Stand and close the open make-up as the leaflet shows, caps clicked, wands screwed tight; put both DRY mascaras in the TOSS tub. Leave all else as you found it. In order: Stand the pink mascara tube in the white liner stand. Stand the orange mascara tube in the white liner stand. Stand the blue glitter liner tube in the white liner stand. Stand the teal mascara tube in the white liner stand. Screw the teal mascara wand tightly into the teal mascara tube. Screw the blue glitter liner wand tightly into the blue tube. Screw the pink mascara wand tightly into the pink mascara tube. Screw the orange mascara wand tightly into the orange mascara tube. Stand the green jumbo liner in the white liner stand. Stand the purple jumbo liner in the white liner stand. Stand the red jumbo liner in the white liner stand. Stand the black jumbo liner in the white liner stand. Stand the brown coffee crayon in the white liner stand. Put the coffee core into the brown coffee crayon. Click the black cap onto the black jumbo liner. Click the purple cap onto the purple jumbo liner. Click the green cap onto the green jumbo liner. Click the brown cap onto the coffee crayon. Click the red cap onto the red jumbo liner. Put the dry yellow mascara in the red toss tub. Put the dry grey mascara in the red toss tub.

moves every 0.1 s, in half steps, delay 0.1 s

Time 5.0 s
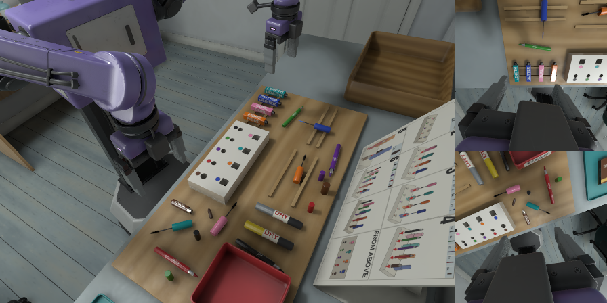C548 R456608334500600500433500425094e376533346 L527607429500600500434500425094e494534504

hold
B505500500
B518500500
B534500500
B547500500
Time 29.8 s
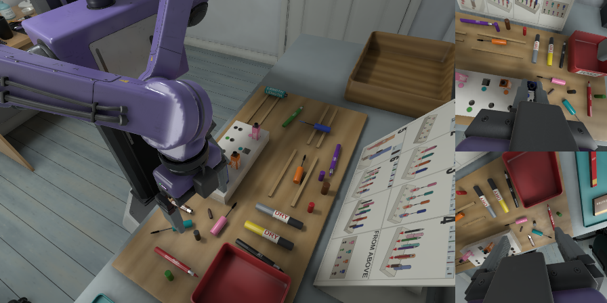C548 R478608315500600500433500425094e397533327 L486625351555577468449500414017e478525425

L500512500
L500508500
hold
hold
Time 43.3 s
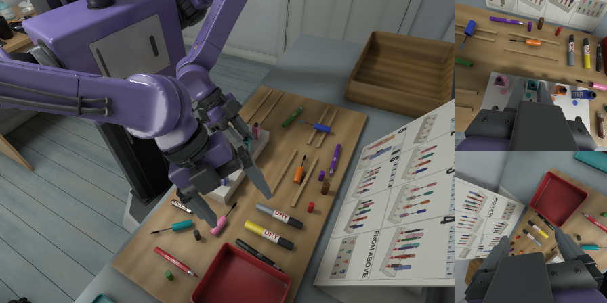C548 R497601311550584480414546479094e388534324 L500633376556576467450499414030e510535442

R576406536518504420500
R578386549502478416500e472506492
R570378572484450421500e477504495
R548388601469426431500e482502496
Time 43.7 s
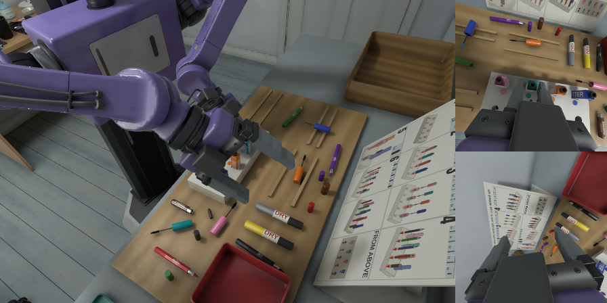C548 R511585317583554486445583488094e383535322 L500633376556576467450499414030e510535442

R517416627462410447500e483504495
R484454645457402464500e483506495 Le504506501
R451498650456398483500e484508493
R423538639452400501500e486506495
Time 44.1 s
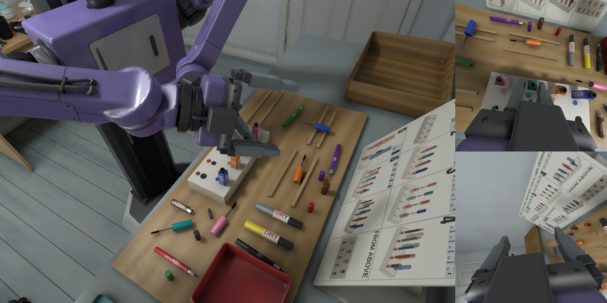C548 R514572334594529516481588457094e381535322 L500633376556576467450499414030e510535442

R398576616450404518500e487504496
R380604582444412533500e489504497
R370622544440422543500e490504499
R366628505436432550500e493502499
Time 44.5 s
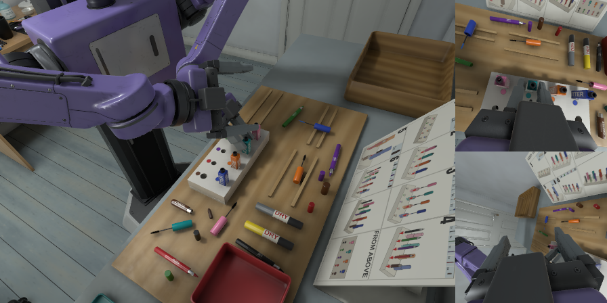C548 R500581355573542553508573432094e378536321 L500633376556576467450499414030e510535442

R369624469435444554500e496502499
R375612439432456554500e496500499
R386596417432466551500e497500500
R399578404433474547500e497500500
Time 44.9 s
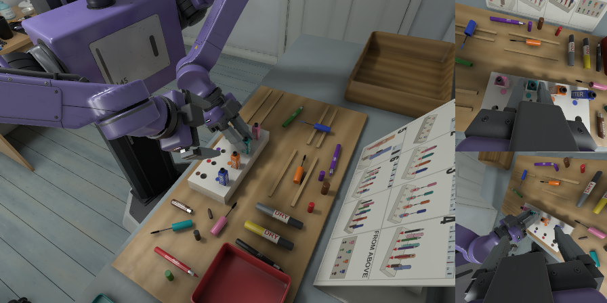C548 R479601353538577552518549414094e377537320 L500633376556576467450499414030e510535442

R413560398436480541500e499500501
R428542401441486535500e499498501
R441526408448490528500e499498501
R453516422457492522500e499498501
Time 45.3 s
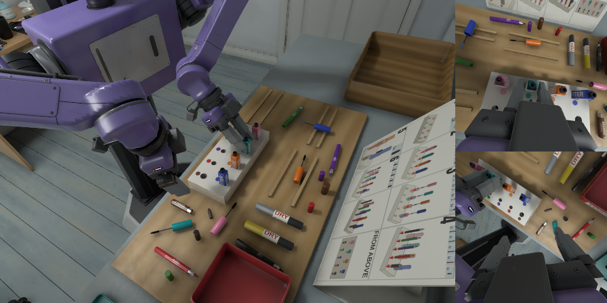C548 R463612337512596524521521404094e376537320 L500633376556576467450499414030e510535442

R466508437466494518500e500498500
R478504457475496512500e501498501
R488500475
hold
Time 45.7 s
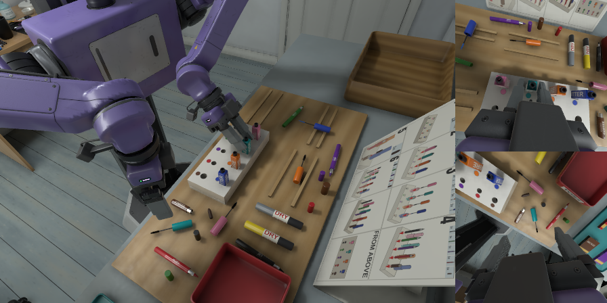C548 R457614326501600503523503403094e375537320 L500633376556576467450499414030e510535442

hold
hold
hold
R500528500500500500460 L490474504
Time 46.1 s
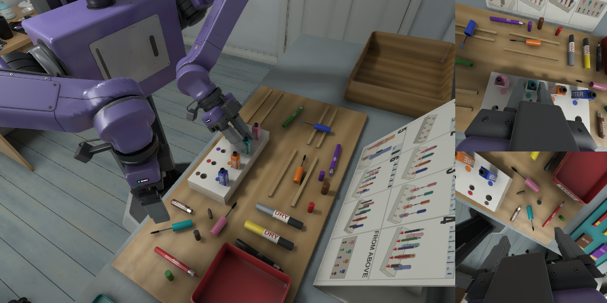C548 R456614325500600500523500403094e375537320 L500633376556576467450499414030e510535442

R500558500500500500460 L486446506503500503500
R500596500500500500460 L486414492512504514500e507472559
R500614500500500500476 L494396472523510531500e526490571
R500612500 L502384449534516546500e537512560
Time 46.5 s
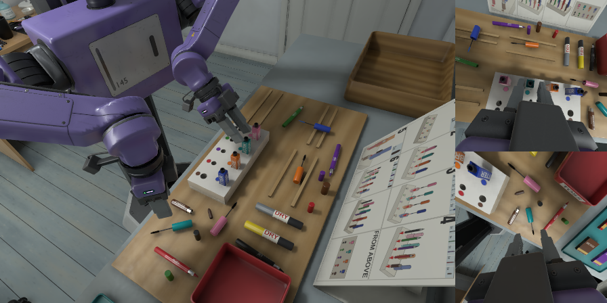C548 R456626325500600500523500403030e379541318 L498622375550581470448501415030e511532449

R500592500 L508380436541518556500e533524526
R500558500500500500500 L511378430544520561500e518530484
L511380430544522561500e502526452
L507396440538520553500e488522437
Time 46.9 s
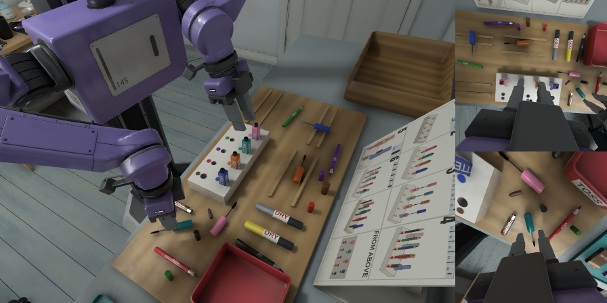C548 R456638325500600500523500403030e382545316 L500602364520597488440502420030e514535450

R499502501 L505418455529516542500
L502450472516510526500
hold
hold
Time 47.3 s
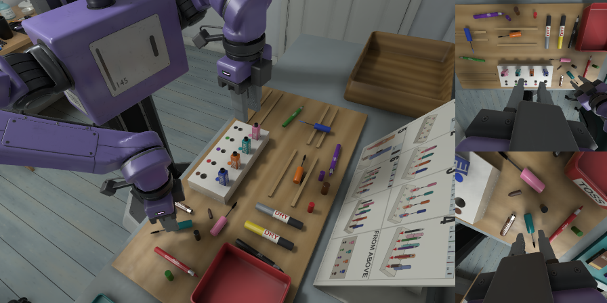C548 R456639325500600500523500403030e382545316 L501592359501600499434500425030e512537443

L500498500501500501500
L500500500
hold
hold
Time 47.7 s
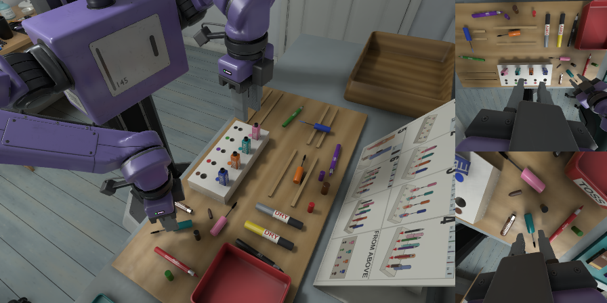C548 R456638325500600500523500403030e382545316 L501592358500600500434500425030e512537442

R500520500
R500540500500498500500e514520491
R500556500e517526488
R500556500e517526488
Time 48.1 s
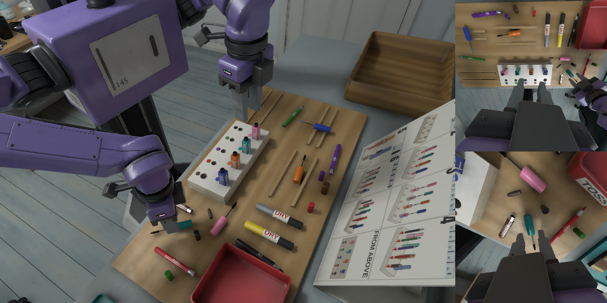C548 R456642325500600500523500403030e383546315 L501592358500600500434500425030e512537442

R499538501
R499520501
hold
hold
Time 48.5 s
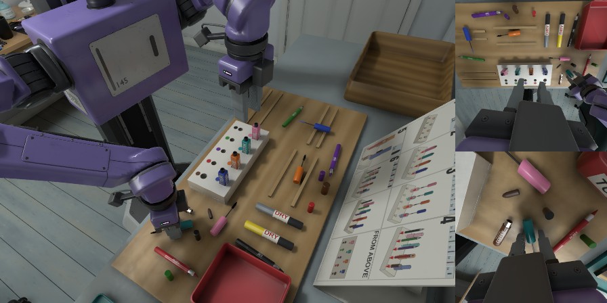C548 R456648325500600500524500403030e386549314 L501592358500600500434500425030e512537442

hold
R500500500500500500470
hold
hold
hold
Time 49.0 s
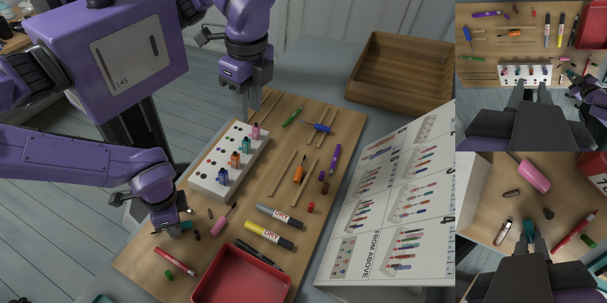C548 R456648325500600500524500403017e386549314 L501592358500600500434500425030e512537442

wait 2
R503470503503498497500
R512438508507496493500
R536406526521488475500
R561388547537480461500e435522490
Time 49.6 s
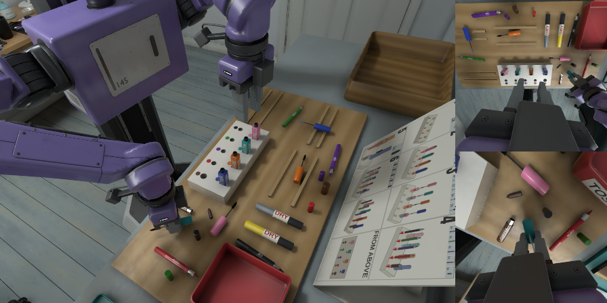C548 R457643325502600502525502403017e384548314 L501592358500600500434500425030e512537442

R585382564551472444500
R597382573559468432500
R604396577563466422500
R607410579562468415500
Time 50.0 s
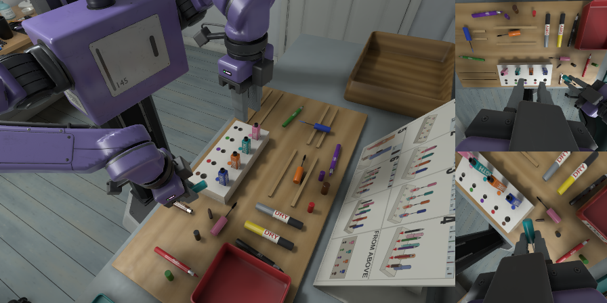C548 R472622338533587536546519413017e373555311 L501592358500600500434500425030e512538442

R608424578560472411500
R607434574557476405500
R604454571554482402500
R598476565551488403500
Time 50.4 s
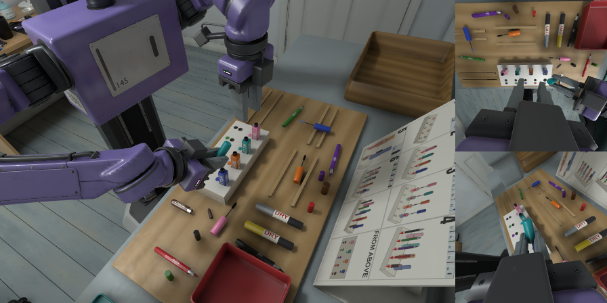C548 R490611351558547567569516429017e375572307 L501592358500600500434500425030e512537442

R583492554545494415500
R566502541538498431500
R542502523526502455500
hold
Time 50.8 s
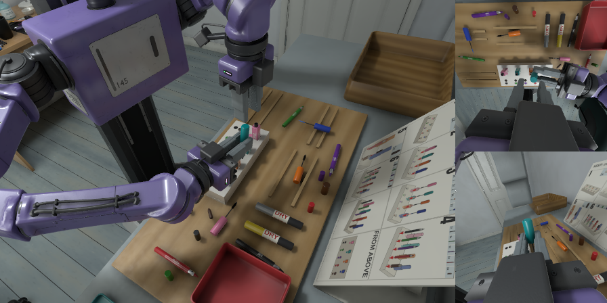C548 R501610358566508575575502434017e381590308 L501592358500600500434500425030e512537442

hold
hold
hold
hold
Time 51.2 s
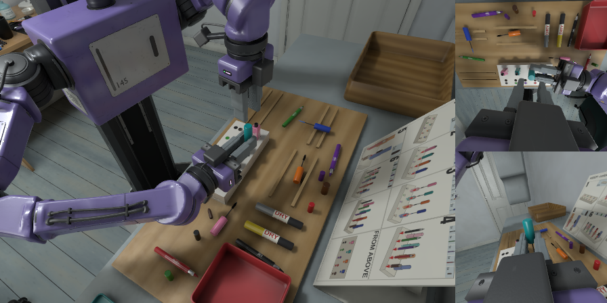C548 R502610359567500574574500433017e383597309 L501592358500600500434500425030e512538442

L501528499
L500556497
L500574497
L500572497e517528491
Re500508503 L501548499e513522495
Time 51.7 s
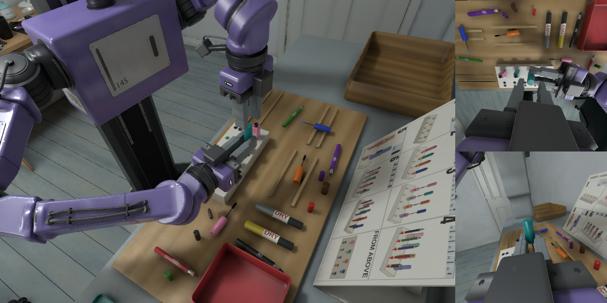C548 R502610359567500574574500433017e383597309 L501598358500600500434500425030e513540441

L500526500
hold
hold
hold
